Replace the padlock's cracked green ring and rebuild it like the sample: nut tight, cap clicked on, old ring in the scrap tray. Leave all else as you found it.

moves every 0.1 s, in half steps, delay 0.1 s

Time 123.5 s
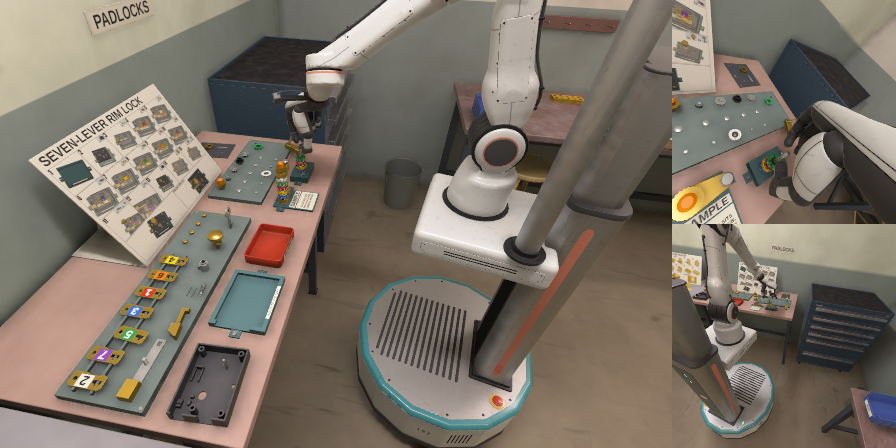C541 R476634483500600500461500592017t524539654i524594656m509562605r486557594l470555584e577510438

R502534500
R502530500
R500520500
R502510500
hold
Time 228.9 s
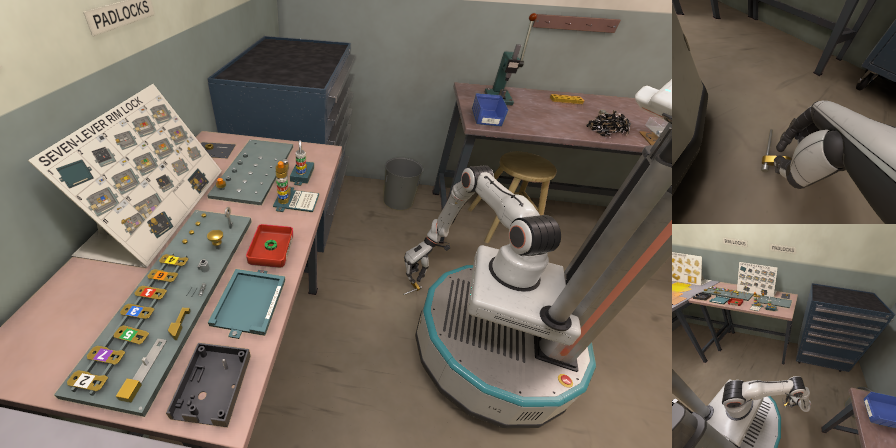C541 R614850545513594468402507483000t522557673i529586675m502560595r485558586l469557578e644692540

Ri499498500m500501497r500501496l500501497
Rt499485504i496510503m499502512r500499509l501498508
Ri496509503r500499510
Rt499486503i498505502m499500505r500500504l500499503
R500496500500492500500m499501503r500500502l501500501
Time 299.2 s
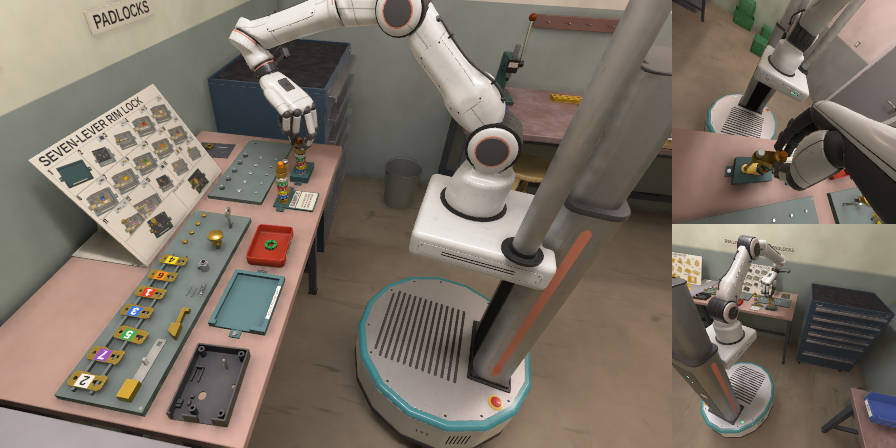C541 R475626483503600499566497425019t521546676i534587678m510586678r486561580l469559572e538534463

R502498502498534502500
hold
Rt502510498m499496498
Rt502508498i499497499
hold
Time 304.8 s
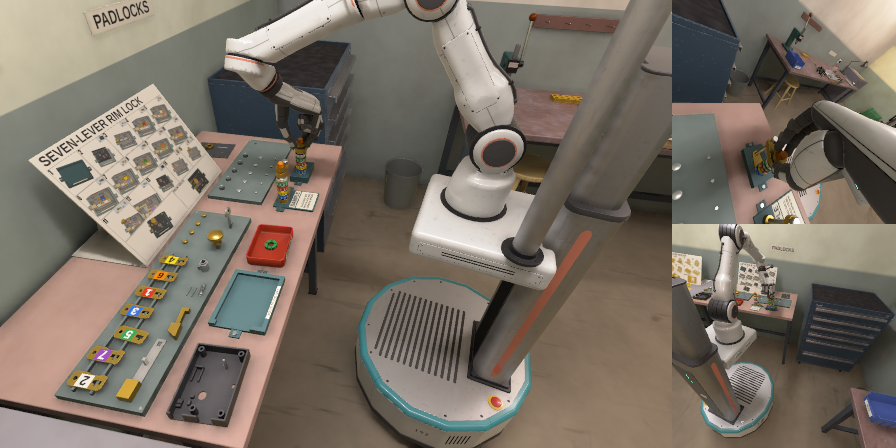C541 R475626483503600503597496526019t521546676i533587678m509587678r486560579l469559572e538529446

R502500502496602501500
R503500504496602501500
R503500504496602503500
R505500503496602503500
R505498503496602503500t502510498r499501500
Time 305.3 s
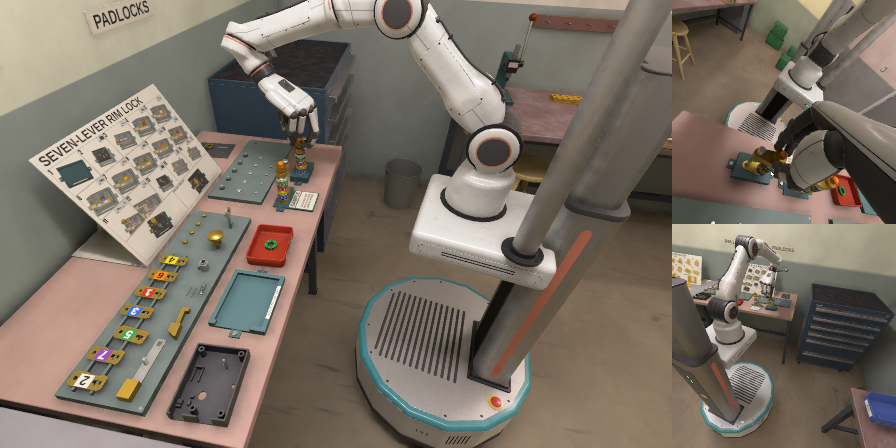C541 R475626483504600500582497443019t521546676i533587678m509587677r486560579l469559572e535535460

R504498501496582503500
R502498500499544504500
R502498500499514504500
hold
hold
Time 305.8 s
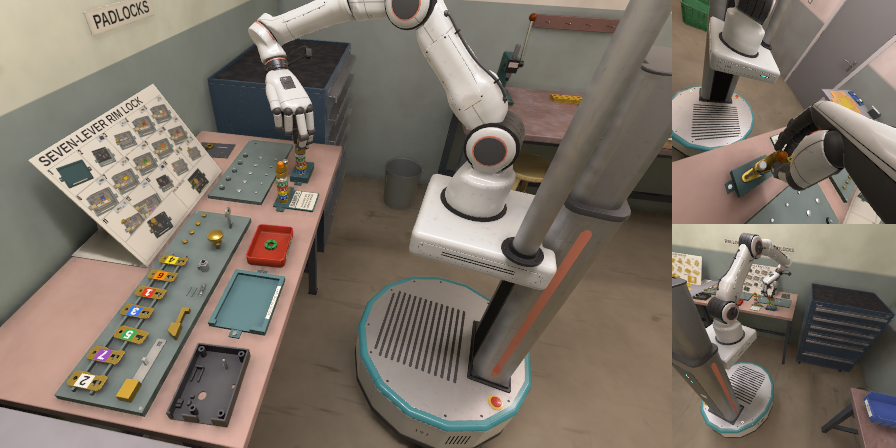C541 R476626484503600498545497411019t521546676i533586678m509587677r485561579l469559572e540532464

hold
R502496500500490502500t501506498i500497499m500498499
R502492500500476500500t500501500i500499500m500499500
R502490498500456500500t500499500i500501500m500501500
R500492498500436500500t499499500i500501500m500502500
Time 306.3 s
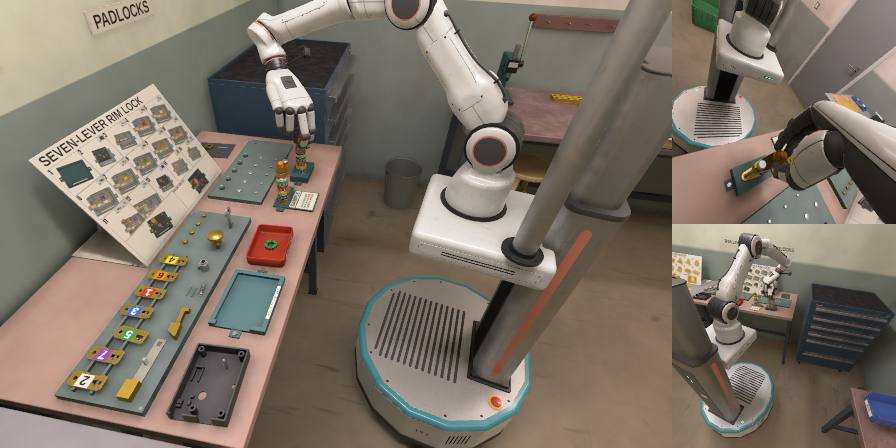C541 R476626484502600497556497418021t522545677i534587678m509587678r485561580l469559572e538533463

R500494498502418500500t500498500i500502500m500503500
R500498498502406498500t500498500i500503500m500503500
R499498496502402498500t500498500
R502498498504402497500i500502500r501497504l501498505
R502498498504402497500r500497509l500498505
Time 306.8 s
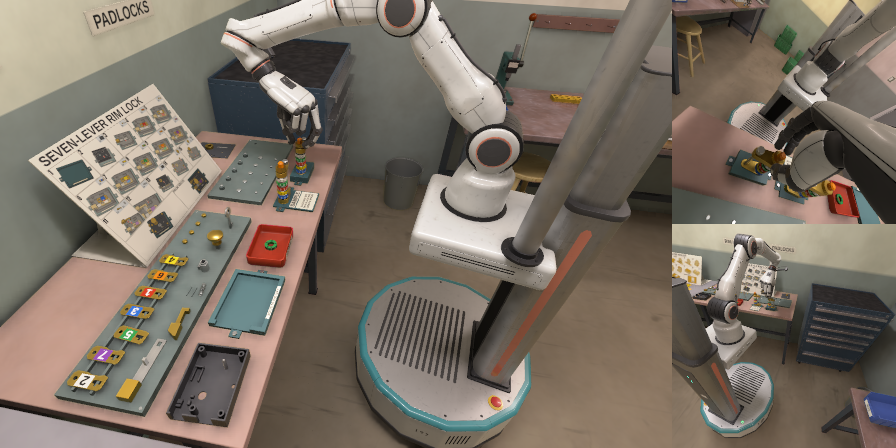C541 R475625483502600499599497485027t521542677i534590678m509591678r485561580l469559572e535532452

R502496498502404500500m500501500r500497509l501497508
R502496498502404500500r500500503l500499505
R504496497504402499500r500500503l500500504
R504496499504402499500r500500503l501500502
R504496499502402500500l501500502
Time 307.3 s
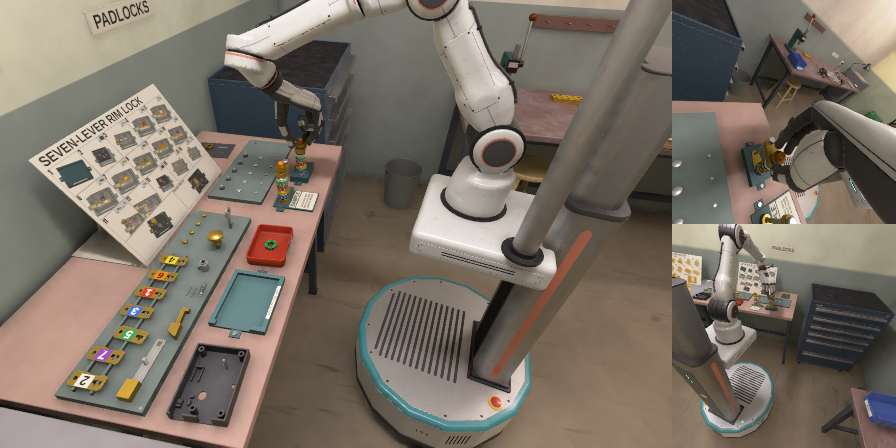C541 R476625483503600502571497570028t521542677i534591678m509592678r486558590l469556582e550519440

R502496500500402502500r500500503l501500502
R504496499500402502500l500500502
R506496499502406502500
R506498499502406502500
R504498499500408502500
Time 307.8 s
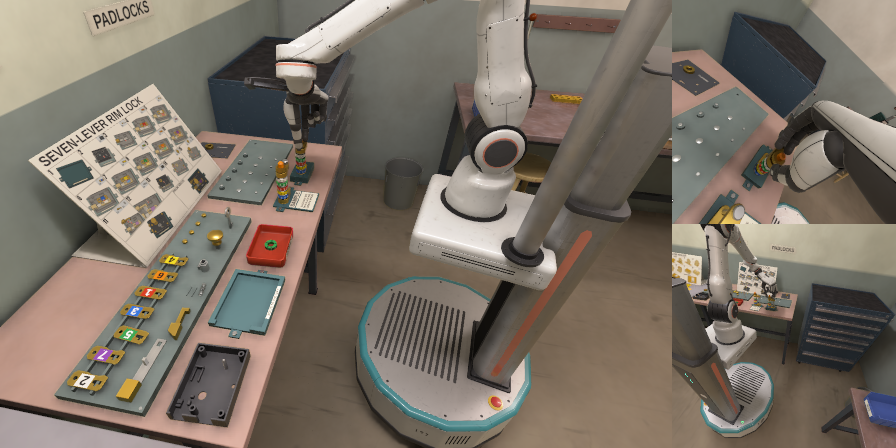C541 R476625483501600503479497598028t521542677i534591678m509592678r486557593l469556584e576510437

R504498499499410504500
R504502501501428504500
R504506501501448504500
R500506502501470504500m500500501
hold
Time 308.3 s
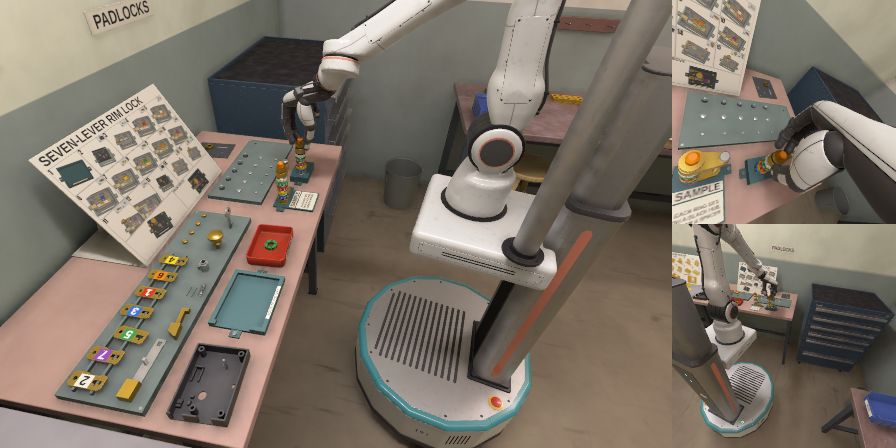C541 R476626483498600503429497570028t521542677i534591678m509592678r486557593l469556584e588508436

hold
hold
Rt500504500i500496500m500495500
Rt500505500i500494500m500494500
Rt500505500
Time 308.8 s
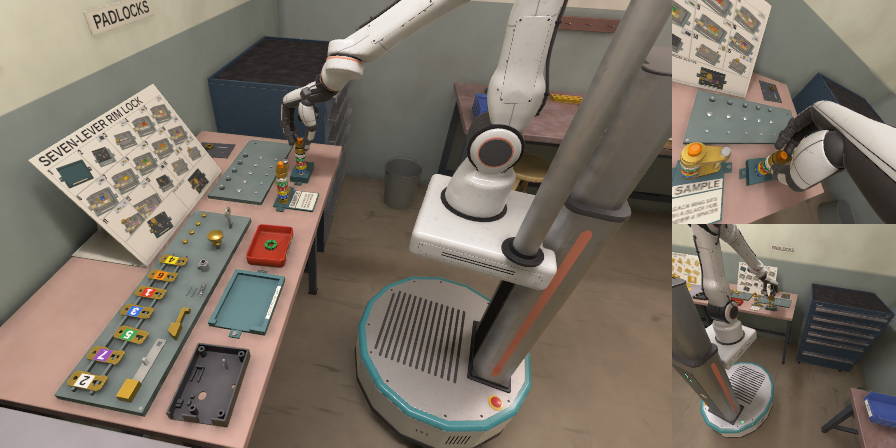C541 R476626483497600503428496569022t521544677i534588678m509588679r486557593l469556584e589508436

Rt500503499i500499499m500499499
Rt501507498i499499499m500498498r500500497l501500498
Rt501511496i499496498m499496497r500500496l501501496
R502498500500502500500r500500496
R502498500500506498500t500510497i499494498m500494498r500500496l501501496
R502498500498520498500m500495499r500500496l501501497
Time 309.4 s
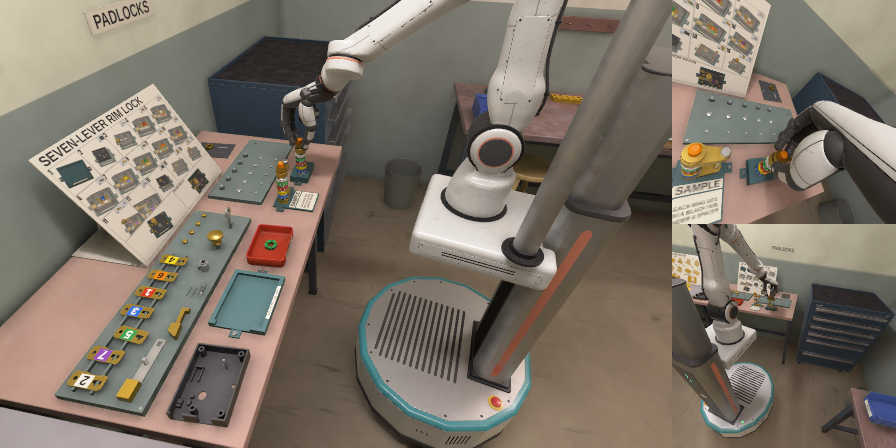C541 R476627483498600503429497571019t522546676i534587677m509587677r486557588l470557580e588508436

R500498500498546500500i499495499r500501496l501501497
R500498498500568500500r500501496l500501497
R498498498502582500500
R498500500500588500500t502510498r500501496l500501497
R500500500500594498500
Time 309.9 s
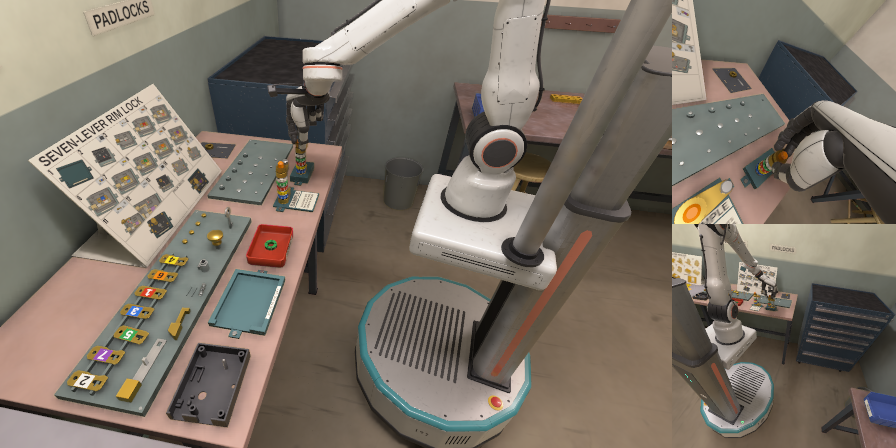C541 R476626483498600503485497599019t520546676i534586678m509586678r486558583l470559575e575510437

R500500500499600496500r499501497l500501497
R498502498498602498500
R500500500498602498500r499502499
R502500502498602498500
R500502502498602498500
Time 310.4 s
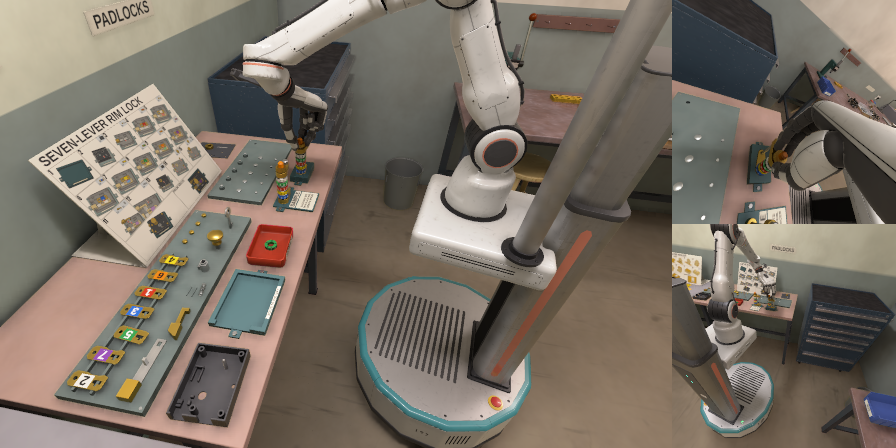C541 R476626483501600503573497569019t520546676i534586678m509587678r485560580l469560572e548521441

R500502502498602498500
R502500502496602499500
R502500502496602501500
R502500502496604501500
R503500504496604501500
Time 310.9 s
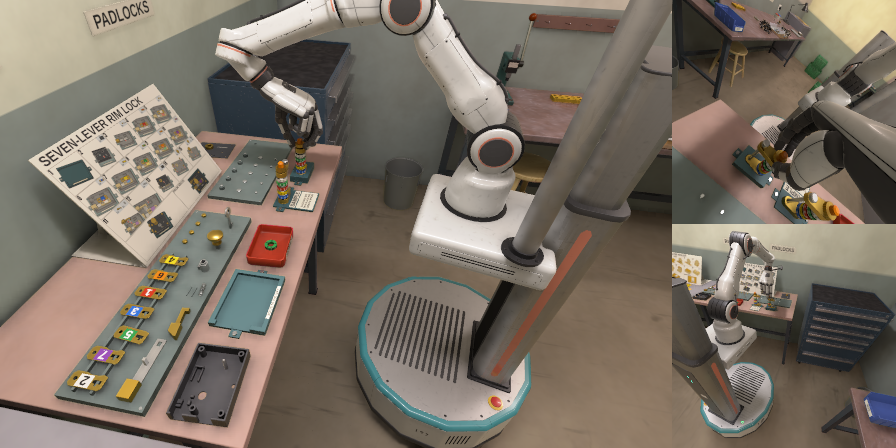C541 R475626483504600501598497479019t521546676i534586678m509586678r485561580l469560572e534534454

R505500503496602503500
R504500501496600503500
R504498501496598503500
R502498502496566503500
hold
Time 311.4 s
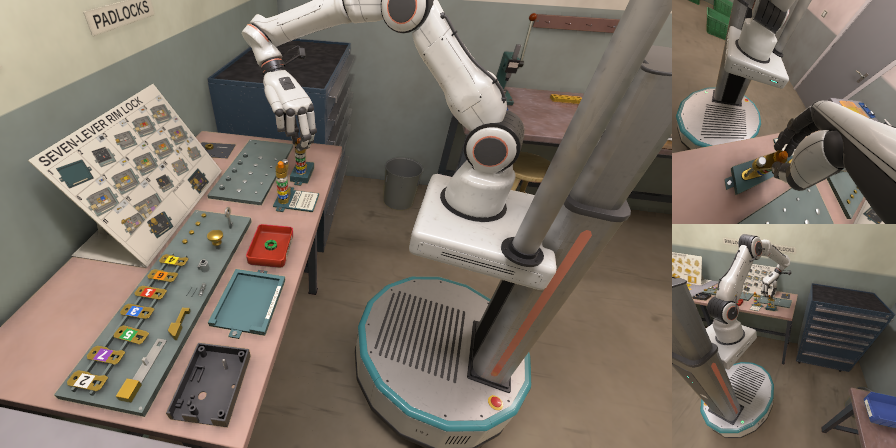C541 R476627484503600498548496413019t520546676i534586678m509586678r485561580l469560572e539533464

R502498500499504504500
hold
hold
R502496498500490500500t503509498m500496498
R502492498500478500500t501504499i500498499m500498499
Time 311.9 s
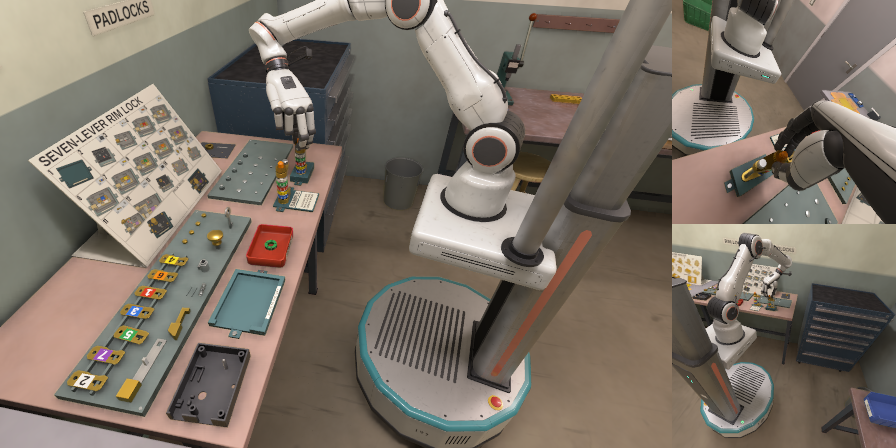C541 R476626484502600497549497413019t521546676i534586678m509586678r485561580l469560572e540533464

R502490498500456500500t499500500i500501500m500501500
R502490498500436500500t499499500i500501500
R500494498502420500500t499499500i500501500m500502500
R500498498502408498500t499498500i500502500m500503500
R499498496502402498500t500497500i500503500m500503500
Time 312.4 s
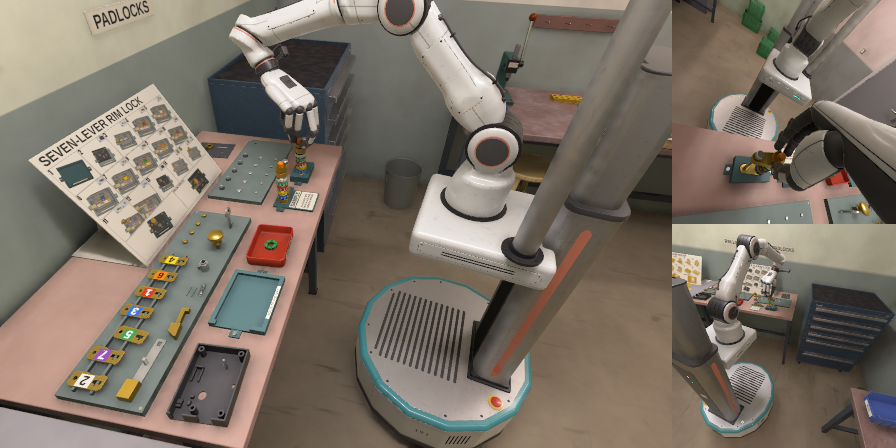C541 R475625483502600498591497459024t521544677i534589678m509589678r485561580l469560572e535534457

R502498498504402497500m500503500r500499501l500499501
R504498497504402499500r500499502l501497504
R502498498502404500500i500501500r500498509l501497508
R502498498502404500500r501500507l500499505
R502498500504402499500r500499503l500500503
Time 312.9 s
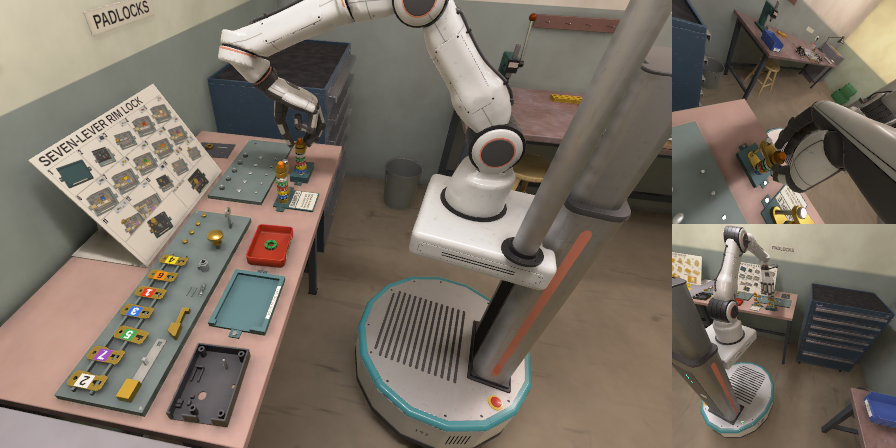C541 R475625483502600500588498548029t521541677i534591678m509592678r486559587l469557579e542525444

R504496499504402499500r500500503l501500502
R504496499502402500500
R504496499502402500500r500500503l501500502
R504496499502404502500r500500503l500500502
R506496499500406502500l500500502
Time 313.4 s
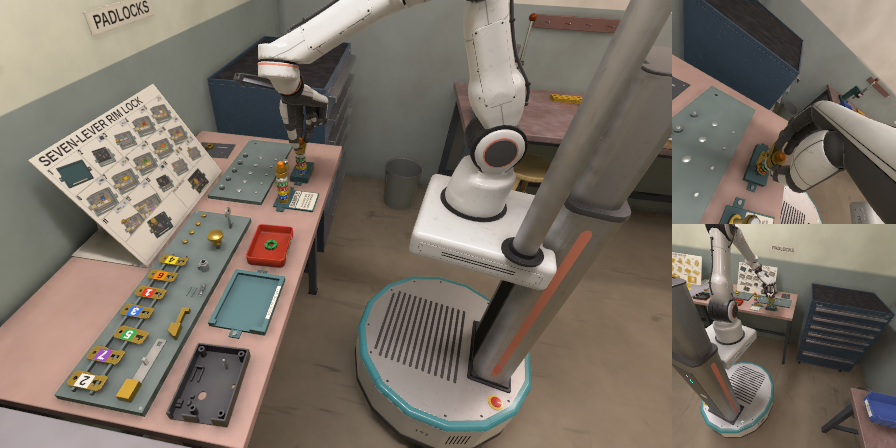C541 R475625483501600503514497599029t521541677i534591678m509592678r486558591l469557582e566513437

R506498499500406502500r500499502l500500502
R504498501501408504500l501499501
R504500501501412504500r500499501l501499501
R504502501500428502500
R504508501500450502500
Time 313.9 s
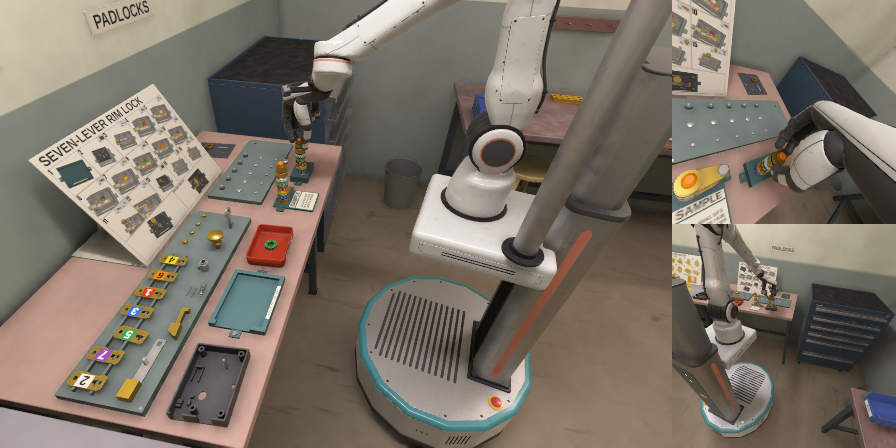C541 R476625483499600503437497578028t521541677i534591678m509591677r486557594l470555584e587508436

R502508502499472504500
R502502502499488504500
hold
hold
Rt501502500m501500500
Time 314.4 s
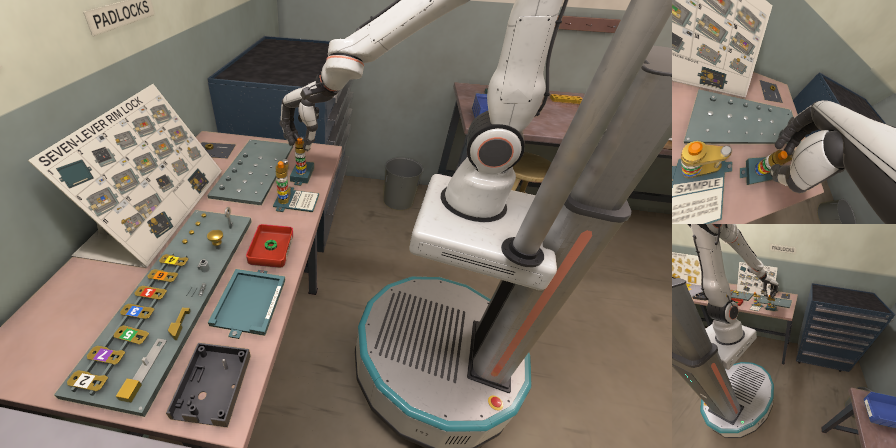C541 R476626483497600502428497569029t521541677i534591678m509591678r486557594l470555584e589508436

Rt501506500i500496500m500496500
hold
Rt500504500i500495500m500495500
Rt500502499i499500500m500500499
Rt500507498i499499499m500499499r500500498l500500499
Rt501511497i499497499m500497499r500500496l501500496
Rt501511497i500495499m500495499r500500496l501501496
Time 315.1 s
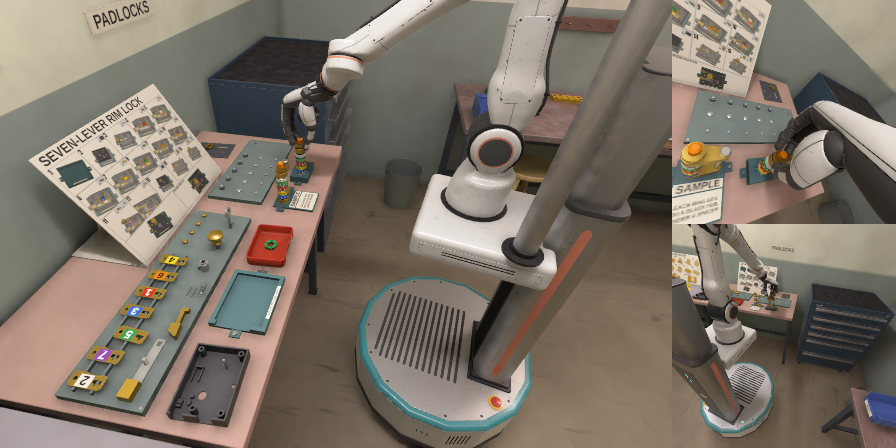C541 R476627483497600502428497569021t521546677i533589678m509588677r486557592l470555583e589508436

Rm500495498r500500496l501501496
R500498500500504500500t501510497i499494498r500500496l501501496
R500500500500512500500r500500496
R502500500500532500500r500501496l500501497
R502498500500558500500r499501496l500501497
